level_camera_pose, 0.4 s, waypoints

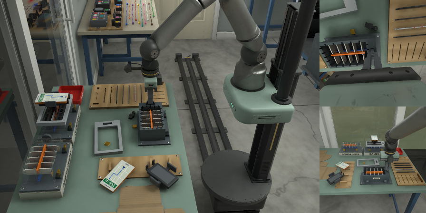R -32 739 1076, 0 100 0, -7 0 100, 8. Base. Camera 1674, 1 58 81, 100 -1 0
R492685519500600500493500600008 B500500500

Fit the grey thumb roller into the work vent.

R492686519500600500493500600000
